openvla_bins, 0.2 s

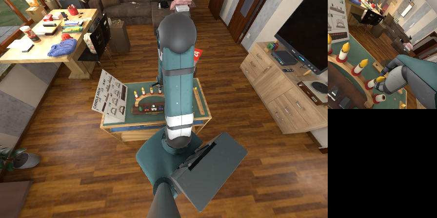R -32 -173 867, 0 49 87, -17 -86 49, 9, tips 14 30 124, 17 63 126, 7 45 66. Base. Camera 1709, 0 -50 -87

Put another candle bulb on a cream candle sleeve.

128 128 128 128 128 128 14 121 131 128 134 125 128 128 128 129 128 128 128
